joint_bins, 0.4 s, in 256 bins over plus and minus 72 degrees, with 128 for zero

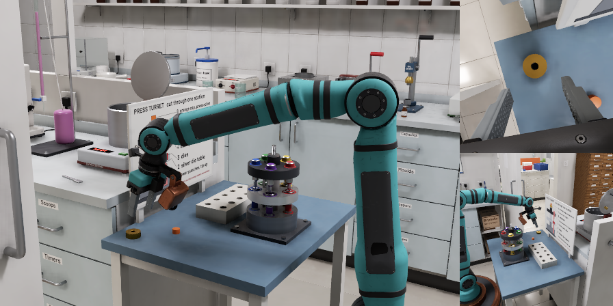R joints -30 1 107 -7 55 -158, 642 304 894, 30 5 -95, 18 -98 0, 62. Camera -548 1196 1442, 67 -70 -26, -72 -69 1

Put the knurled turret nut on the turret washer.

128 131 129 128 123 127 143
